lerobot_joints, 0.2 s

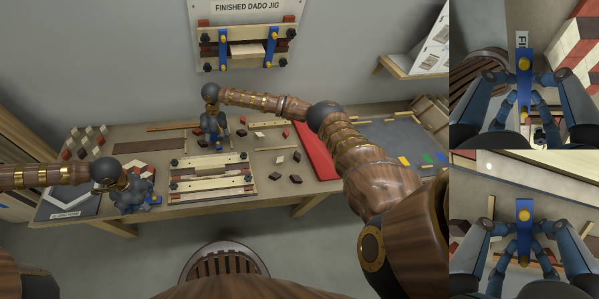R joints 25 66 -93 85 67 -85 3, 701 -30 17, 0 0 -100, 51 86 0, 40, tips 0 -30 177, 30 2 177, 2 29 177, -29 -2 177. L joints 68 89 -131 137 57 -64 -59, 399 304 16, 0 0 -100, 71 70 0, 40, tips 0 31 177, 29 -2 177, 2 -29 177, -29 2 177. Torso joints 445. Base. Camera 108 -7 787, 55 -7 -83, -13 -99 0
{"right_j1.pos": 24.9, "right_j2.pos": 66.5, "right_j3.pos": -93.0, "right_j4.pos": 85.1, "right_j5.pos": 66.5, "right_j6.pos": -85.1, "right_j7.pos": 2.6, "right_grip.pos": 20, "right_thumb_x.pos": 0.0, "right_thumb_y.pos": -30.2, "right_thumb_z.pos": 176.8, "right_index_x.pos": 29.6, "right_index_y.pos": 1.8, "right_index_z.pos": 176.7, "right_middle_x.pos": 1.7, "right_middle_y.pos": 29.2, "right_middle_z.pos": 176.9, "right_ring_x.pos": -29.1, "right_ring_y.pos": -1.6, "right_ring_z.pos": 176.7, "left_j1.pos": 68.2, "left_j2.pos": 89.5, "left_j3.pos": -130.6, "left_j4.pos": 136.8, "left_j5.pos": 57.4, "left_j6.pos": -64.1, "left_j7.pos": -58.6, "left_grip.pos": 21, "left_thumb_x.pos": 0.0, "left_thumb_y.pos": 31.0, "left_thumb_z.pos": 176.9, "left_index_x.pos": 28.9, "left_index_y.pos": -1.8, "left_index_z.pos": 177.0, "left_middle_x.pos": 1.7, "left_middle_y.pos": -28.9, "left_middle_z.pos": 177.1, "left_ring_x.pos": -29.3, "left_ring_y.pos": 1.7, "left_ring_z.pos": 177.2, "t1.pos": 445.0, "forward.pos": 0.0, "left.pos": 0.0, "turn_left.pos": 0.0}

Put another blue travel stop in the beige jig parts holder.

{"right_j1.pos": 24.6, "right_j2.pos": 65.3, "right_j3.pos": -93.5, "right_j4.pos": 83.8, "right_j5.pos": 65.5, "right_j6.pos": -84.0, "right_j7.pos": 2.0, "right_grip.pos": 12, "right_thumb_x.pos": 1.0, "right_thumb_y.pos": -19.3, "right_thumb_z.pos": 171.2, "right_index_x.pos": 14.8, "right_index_y.pos": -10.2, "right_index_z.pos": 168.9, "right_middle_x.pos": -10.1, "right_middle_y.pos": 15.2, "right_middle_z.pos": 169.9, "right_ring_x.pos": -16.1, "right_ring_y.pos": 10.3, "right_ring_z.pos": 169.9, "left_j1.pos": 68.0, "left_j2.pos": 87.9, "left_j3.pos": -132.1, "left_j4.pos": 135.3, "left_j5.pos": 55.6, "left_j6.pos": -63.7, "left_j7.pos": -58.7, "left_grip.pos": 13, "left_thumb_x.pos": 1.0, "left_thumb_y.pos": 20.0, "left_thumb_z.pos": 171.9, "left_index_x.pos": 14.9, "left_index_y.pos": 10.2, "left_index_z.pos": 170.0, "left_middle_x.pos": -11.1, "left_middle_y.pos": -14.8, "left_middle_z.pos": 170.1, "left_ring_x.pos": -14.3, "left_ring_y.pos": -10.2, "left_ring_z.pos": 169.2, "t1.pos": 445.0, "forward.pos": 0.0, "left.pos": 0.0, "turn_left.pos": 0.0}
